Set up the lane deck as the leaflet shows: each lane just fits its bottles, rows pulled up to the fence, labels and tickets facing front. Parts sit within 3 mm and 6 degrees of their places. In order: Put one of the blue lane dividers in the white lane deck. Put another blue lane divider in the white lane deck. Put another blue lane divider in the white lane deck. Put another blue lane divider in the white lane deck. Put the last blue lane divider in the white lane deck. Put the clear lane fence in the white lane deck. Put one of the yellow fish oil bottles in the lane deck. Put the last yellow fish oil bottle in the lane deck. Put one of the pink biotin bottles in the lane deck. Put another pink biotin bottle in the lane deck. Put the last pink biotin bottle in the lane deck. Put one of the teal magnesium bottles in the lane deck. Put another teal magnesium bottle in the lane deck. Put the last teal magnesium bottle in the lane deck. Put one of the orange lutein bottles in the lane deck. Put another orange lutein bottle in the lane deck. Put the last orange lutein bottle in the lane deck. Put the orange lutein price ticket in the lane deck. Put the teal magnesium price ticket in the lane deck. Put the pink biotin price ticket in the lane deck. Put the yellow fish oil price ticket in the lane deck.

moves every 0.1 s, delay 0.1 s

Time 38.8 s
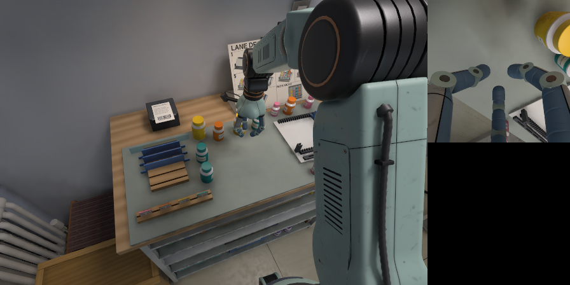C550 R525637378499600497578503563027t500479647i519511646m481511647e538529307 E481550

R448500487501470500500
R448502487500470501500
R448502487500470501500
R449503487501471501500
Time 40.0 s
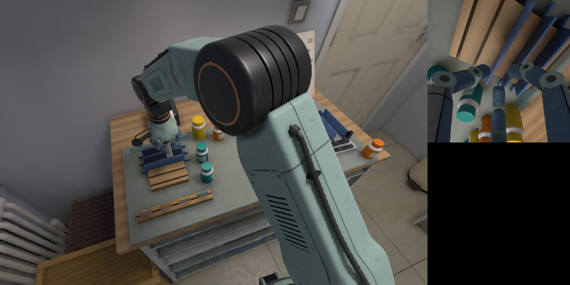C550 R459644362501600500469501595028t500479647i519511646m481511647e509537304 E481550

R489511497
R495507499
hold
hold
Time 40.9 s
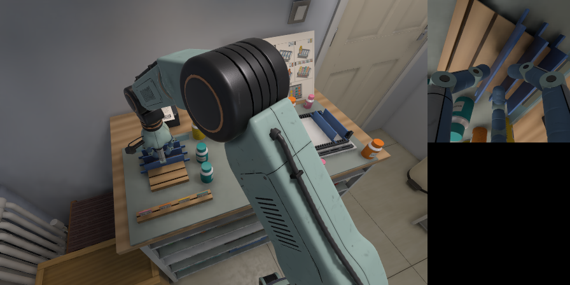C550 R455650361500600500468500595028t500479647i519511646m481511647e504541305 E481550

R500515500
R500510500
hold
hold
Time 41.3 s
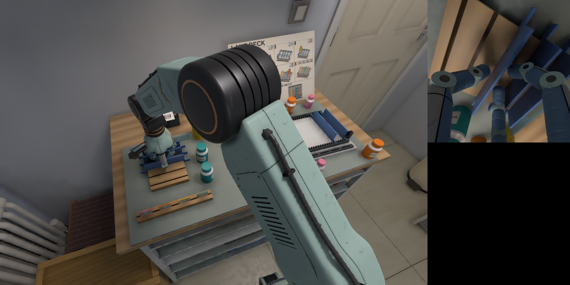C550 R455655361500600500468500595028t500479647i519511646m481511647e503543307 E481550

Rt500505500i496498500m504498500
hold
Rt500505500m504497500
Rt500505500i496498500m504497500
Rt500505500i496498500m504497500
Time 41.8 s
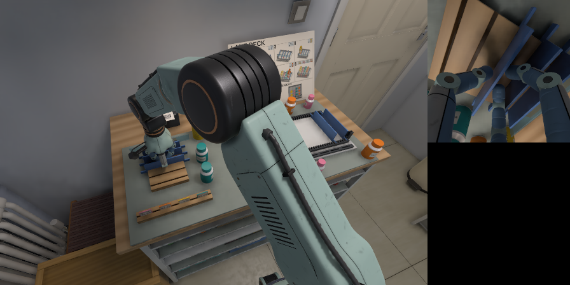C550 R455655361500600500468500595019t500483647i516509646m484509647e503543307 E481550

Rt500505500i496498500m505498500
Rt500505500i496498500m505498500
Rt500501500i496497500m505498500
Rt500500499i496497500m505497499
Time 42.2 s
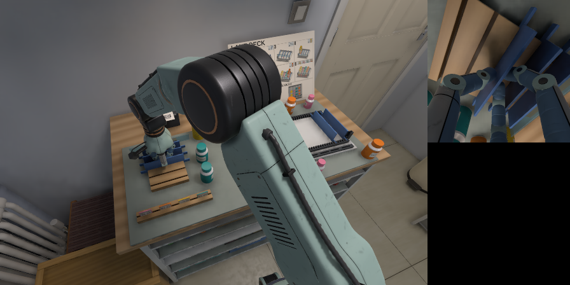C550 R455655361500600500468500595009t500488647i512507647m489507647e503543307 E481550

Ri500499500m505496499
R500500500m505496499
Rt500506498i495497497m504497497
Rt500510496i489494494m509494494
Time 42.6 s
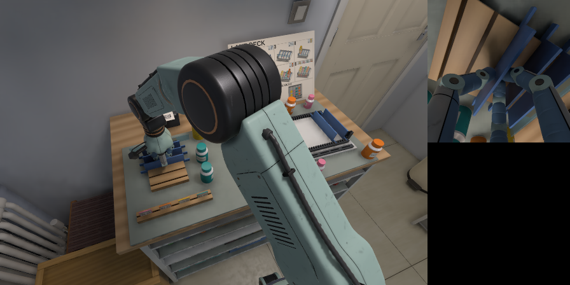C550 R455655361500600500468500595006t500487647i510506647m493505647e503543307 E481550

Rt500513494i485492491m512492490
Ri488492492
Ri489493493
Rm511492492
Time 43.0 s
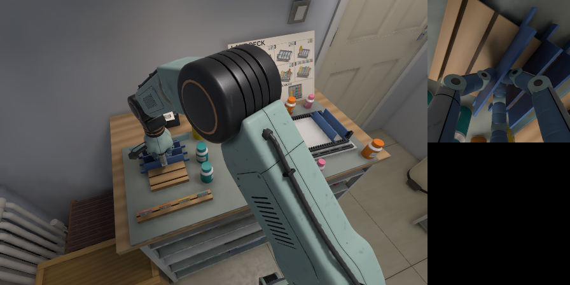C550 R455655361500600500468500595001t500489646i507504645m495504646e503543307 E481550

Ri488493493
hold
R500499500
R500494500
R500486500
R500477500
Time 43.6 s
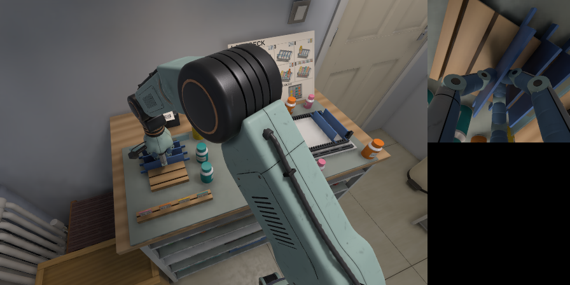C550 R455654361500600500468500595001t500489646i506504645m494504646e504543307 E481550

R501471500
R504465501
R510461503
R523466507500503500500
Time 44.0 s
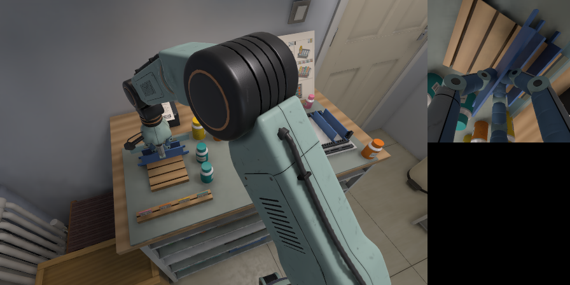C550 R456642361500600500468500595001t500489646i506504645m494504646e507538303 E481550

R536474510500506500500m511493493
R545480513499509499500
R549485514499511499500
R549489515500515500500
